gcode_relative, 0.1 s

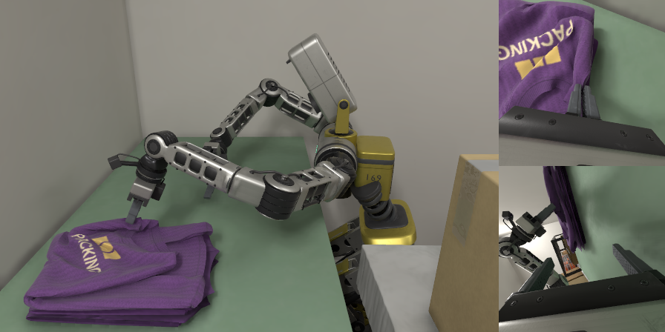R 430 228 886, -1 94 -34, 1 -34 -94, 110. L 535 477 893, 43 11 -90, 24 -97 0, 5. Base. Camera 61 1235 1371, 21 -90 -38, -98 -22 -2

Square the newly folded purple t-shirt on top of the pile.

T2 G91 G1 X-3.1 Y-0.8 Z2.4 A0.0 B0.0 C0.0 S0.0
